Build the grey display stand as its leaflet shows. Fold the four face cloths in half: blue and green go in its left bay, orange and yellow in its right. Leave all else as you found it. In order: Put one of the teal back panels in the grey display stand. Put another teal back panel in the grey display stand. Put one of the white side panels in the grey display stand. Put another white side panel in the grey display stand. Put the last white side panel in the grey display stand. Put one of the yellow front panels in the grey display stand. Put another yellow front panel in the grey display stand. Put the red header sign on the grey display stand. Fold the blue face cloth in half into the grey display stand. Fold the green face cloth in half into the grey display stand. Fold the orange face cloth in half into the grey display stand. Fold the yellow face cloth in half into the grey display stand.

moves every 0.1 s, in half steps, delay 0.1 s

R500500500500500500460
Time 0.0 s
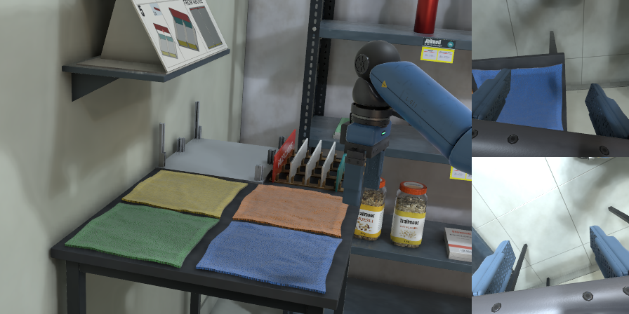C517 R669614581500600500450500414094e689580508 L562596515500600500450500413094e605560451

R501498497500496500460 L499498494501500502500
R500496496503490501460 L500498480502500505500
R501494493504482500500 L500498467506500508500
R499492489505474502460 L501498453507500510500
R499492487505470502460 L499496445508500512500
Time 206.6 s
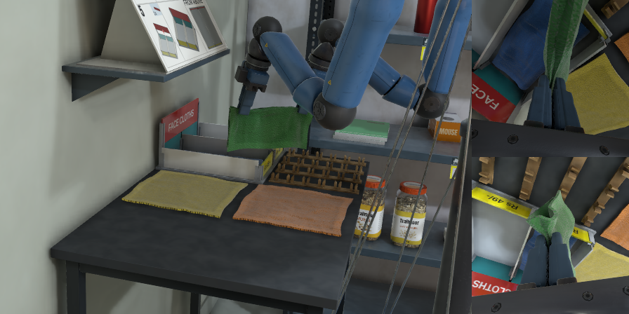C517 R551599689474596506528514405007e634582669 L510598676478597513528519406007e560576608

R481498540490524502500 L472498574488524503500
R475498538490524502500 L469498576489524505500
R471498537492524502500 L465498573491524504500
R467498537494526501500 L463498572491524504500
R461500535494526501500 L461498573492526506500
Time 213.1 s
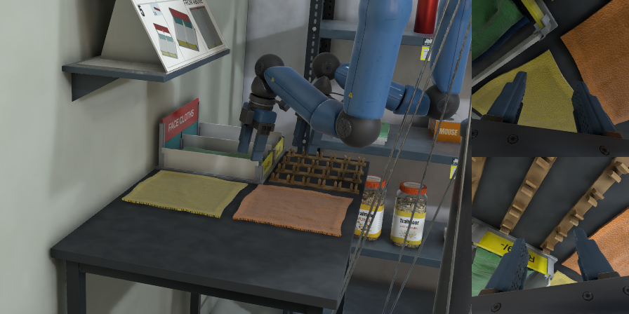C517 R554621670484599496552505415058e641582668 L517621647485599499552507415058e572581587

R519512480507474490500 L546512446506474493500
R518512476506472493500 L546514446506474493500
R517514475506472493500 L545516444505472491500
R516518473507474490500 L544518442504472489500
R513520472507474490500 L545520444503474492500
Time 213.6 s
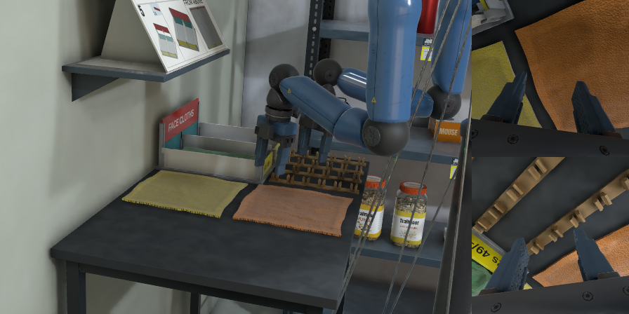C517 R559625664492600499573505432058e642582668 L530625632492600501573506432058e584581573

R511516475504478494500 L536518455502478495500
R507512481503484497500 L526512466502484495500
L514506483
R501502497502498499500
R500500500
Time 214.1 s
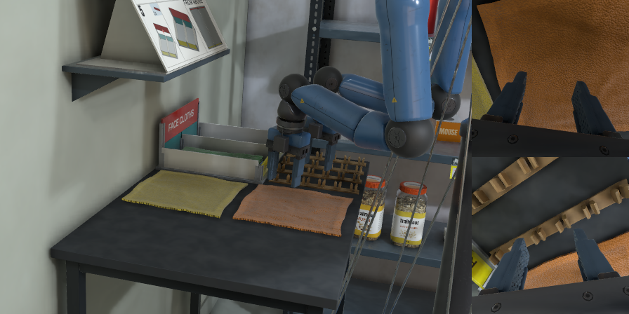C517 R562629659497600502583504444058e642582668 L537629623497600502583504444058e593579563

hold
hold
B500500508
B500500524
B500500541
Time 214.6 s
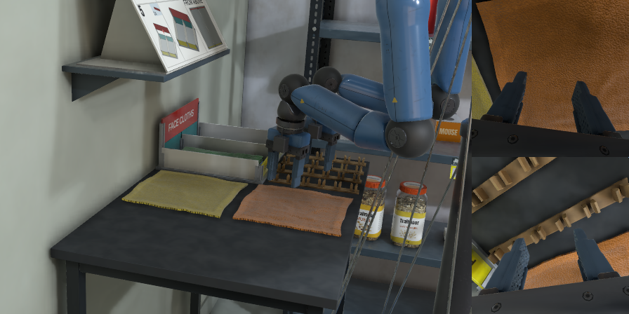C517 R561629658497600502584504445058e641582668 L537629621497600502584504445058e593579563

B500500553
L499500498 B500500561
B500500563
B500500560
B500500551
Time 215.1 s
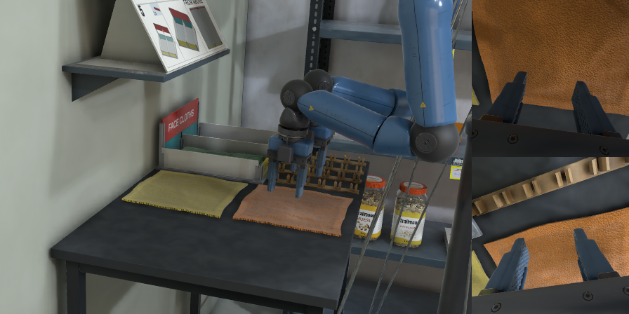C517 R552629643497600502593504464058e630582670 L537629602496600501593504464058e604579558

B500500538
B500500520
hold
hold
hold
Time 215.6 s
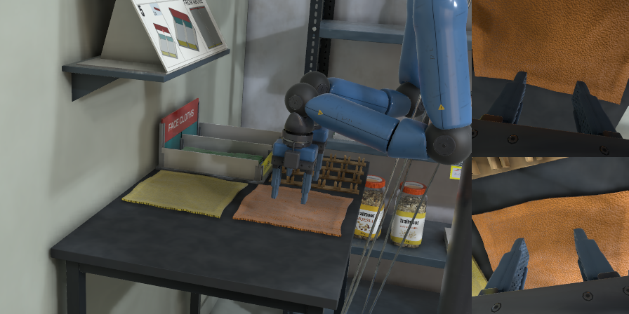C517 R550629636496600501596504474058e623582671 L539629594496600501596504474058e611579556

hold
hold
R504512500499502498500 L503512501499502498500
R509524500498502495500 L505526502498502495500
R510536502498502495500 L505536502498502495500
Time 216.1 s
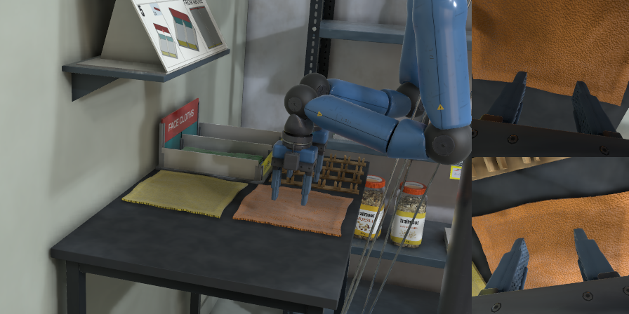C517 R551631636498600501596502473058e623582671 L539631594498600500596502473058e611579556

R508542503498502496500 L505540502500502496500
R507538501 L503536501
R504528500 L502528499
R502520499 L502520499
R500514500 L500514500
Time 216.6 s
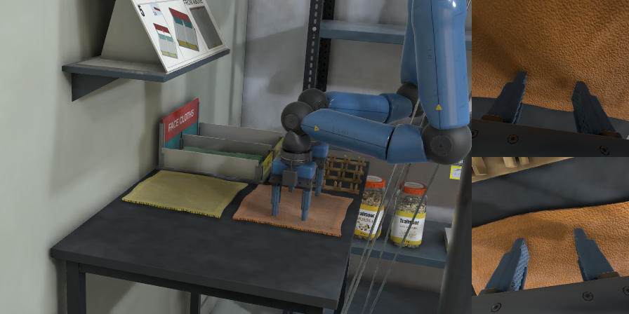C517 R552640636500600500596500472058e624582671 L540640594500600500596500472058e610579556

R500510500 L500510500
R500508500 L501508502
hold
R500504500 L500504500
hold
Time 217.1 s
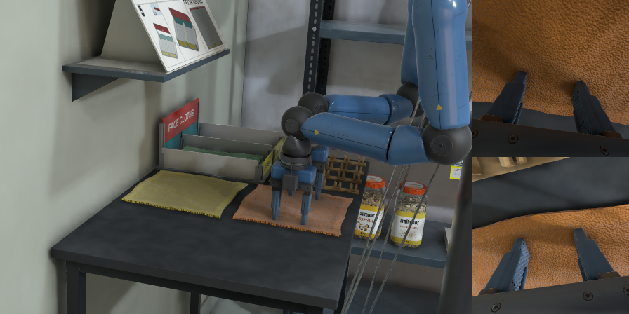C517 R552642636500600500596500472058e624582671 L540642594500600500596500472058e610579556

hold
hold
R500504500500502500495 L500504500500500500495
hold
L501504502500500500495
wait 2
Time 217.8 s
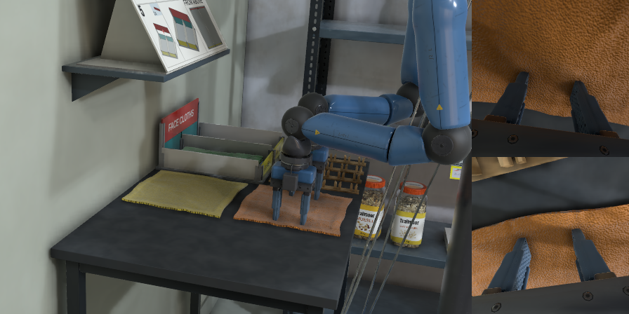C517 R552642636500600500596500471054e624582671 L540642594500600500596500472054e610579556

hold
R500504500500500500493 L500504500500500500493
hold
hold
L500504500499500498504
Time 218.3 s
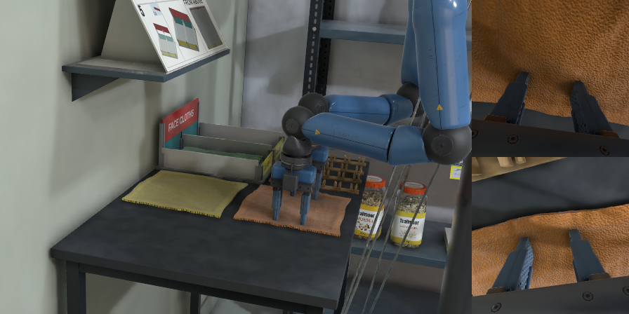C517 R552642636500600500596500471047e624582671 L540642594499600500596501472054e610579556

hold
hold
R500504500500500500493 L500504500500500500493
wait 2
L500504500502500499504
hold
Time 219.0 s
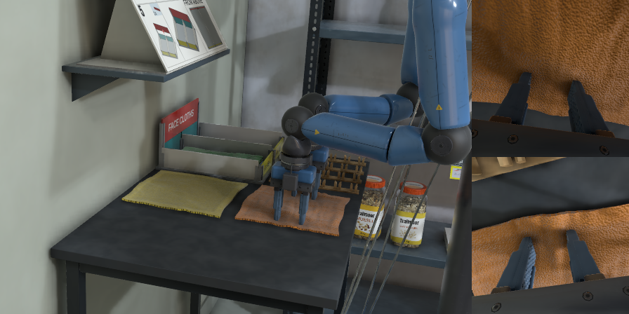C517 R552642636499600500596501471041e624582671 L540642594500600500596500472047e610579556

hold
R500504500499500498494 L500504500500500500493
hold
hold
hold
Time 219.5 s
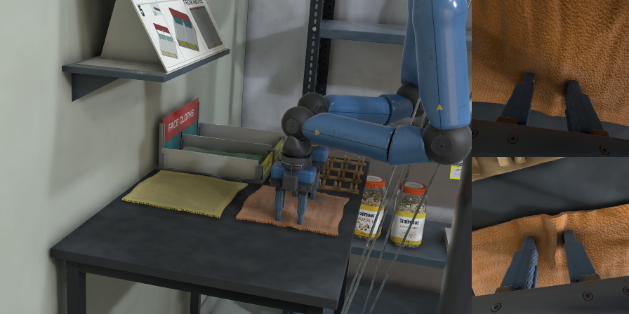C517 R552642636500600500596500471036e624582671 L540642594500600500596500472035e610579556

R500504500500500500493 L500504500499500498493
hold
hold
R501504502500500500493 L500504500500500500494
hold
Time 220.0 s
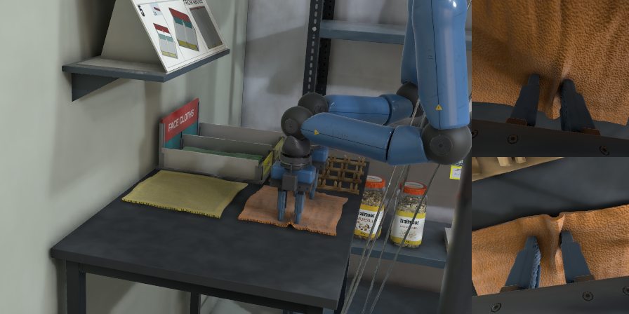C517 R552642636500600500596500471029e624582671 L540642594500600500596500472028e610579556

hold
R501504502502500499494 L502504499500500500493
hold
hold
R500504500500500500493 L500504500500500500493
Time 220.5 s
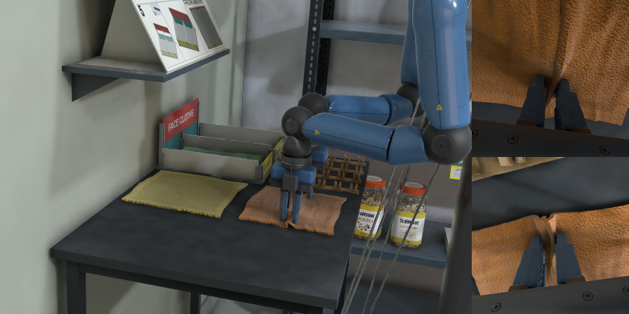C517 R552642636500600500596500471018e624582671 L540642594500600500596500472017e610579556

hold
R501504502499500498496 L498504501500500500496
hold
R501504502500500500497 L498504501500500500497
hold
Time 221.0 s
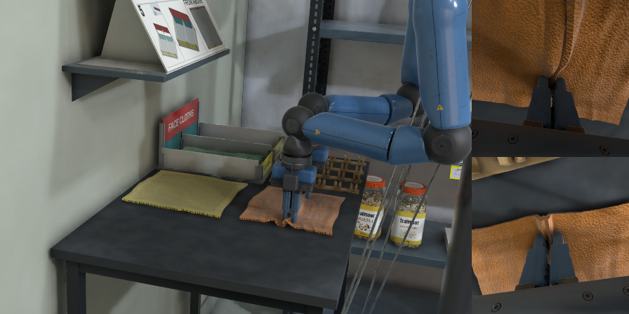C517 R552642636500600500596500471009e624582671 L540642594500600500596500472008e610579556

hold
hold
R501504502502500499497 L500506500499500498497
R501504502501500497504 L500506500499500498504
hold
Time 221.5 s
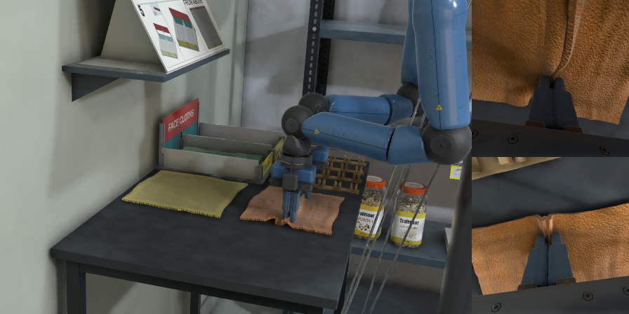C517 R552642636500600500596500472006e624582671 L540642594500600500596500472005e610579556

hold
L500506500500502500500
hold
hold
hold
L500504500500500500524
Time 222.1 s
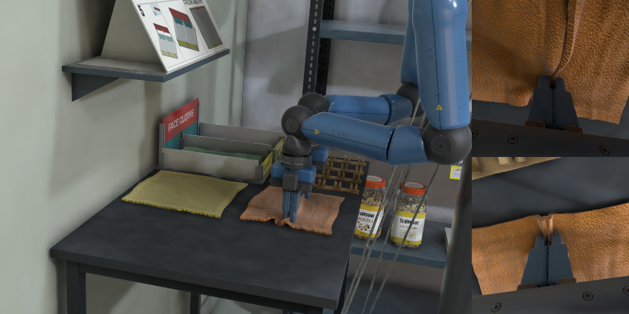C517 R552642636500600500596500472006e624582671 L540642594500600500596500471006e610579556

L500500500500500500535
L500494500
L500492500500500500509
L500488500
L500486500
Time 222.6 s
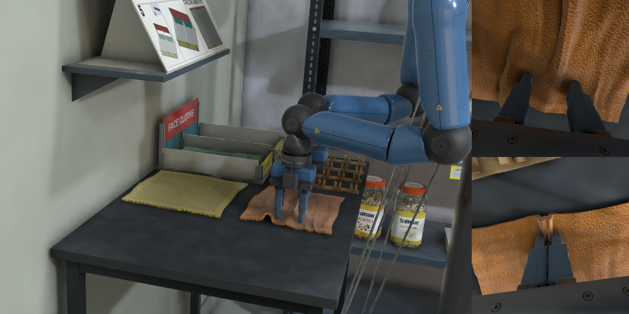C517 R552642636500600500596500472006e624582671 L540641594500600500596500471044e610579556

L500486500
L500488500
hold
L500498500
hold
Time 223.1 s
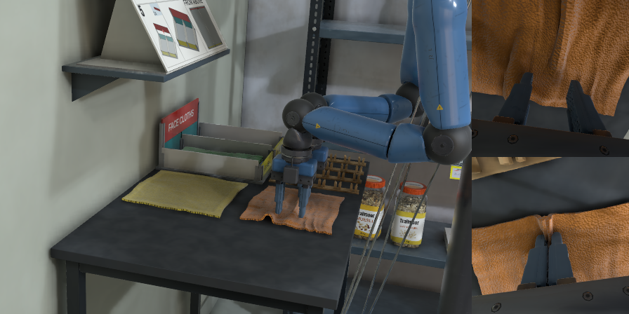C517 R552642636500600500596500472006e624582671 L540638594500600500596500471044e610579556

hold
L502504499500500500512
L506510499
L506514499
L502514499
L500512500
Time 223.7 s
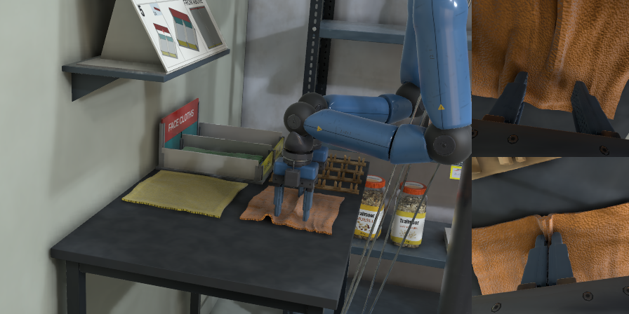C517 R552642636500600500596500472006e624582671 L541640594500600500596500471056e611578555

L498510501
L498508501
L500508500
hold
L500504500
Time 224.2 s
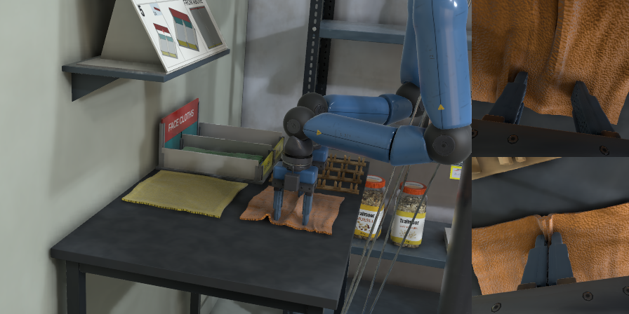C517 R552642636500600500596500472006e624582671 L541642594500600500596500471056e611579556

hold
hold
L500504500500500500496
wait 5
L500504500500500500493
hold
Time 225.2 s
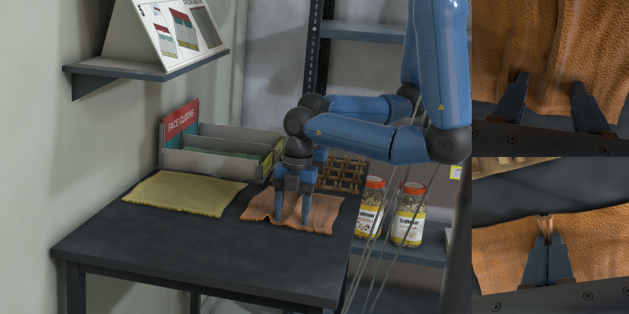C517 R552642636500600500596500472006e624582671 L541642594500600500596500471052e611579556

hold
hold
L500506500499500498493
hold
L500504500500500500500
hold
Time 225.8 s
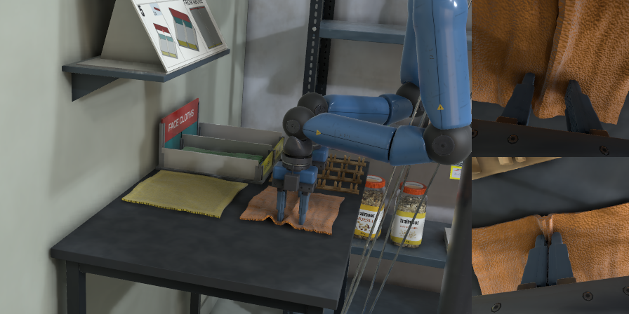C517 R552642636500600500596500472006e624582671 L541642594500600500596500471040e610579556

L500506500500500500494
hold
hold
hold
L500504500500500500493
hold
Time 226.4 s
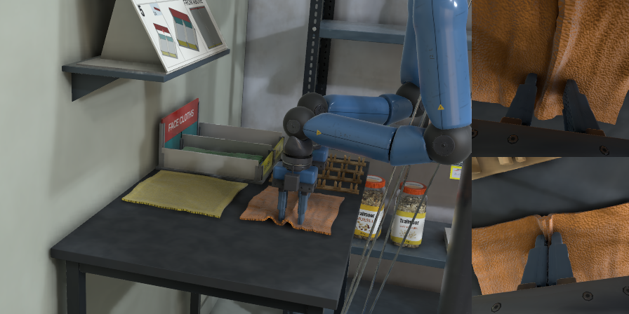C517 R552642636500600500596500472006e624582671 L541642594500600500596500471035e611579556

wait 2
L500506500500500500493
hold
L500504500
hold
L500504500499500498493
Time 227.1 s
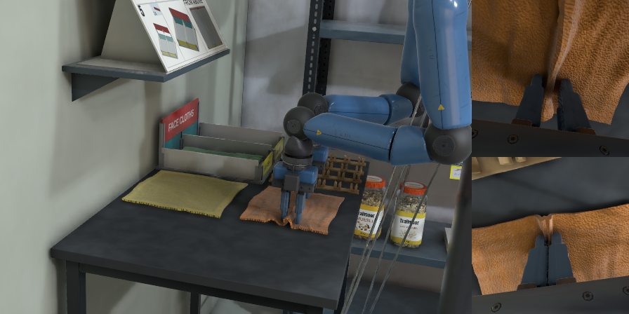C517 R552642636500600500596500472006e624582671 L541642594500600500596500471022e611579556

hold
L500504500500500500500
hold
L500504500500500500494
hold
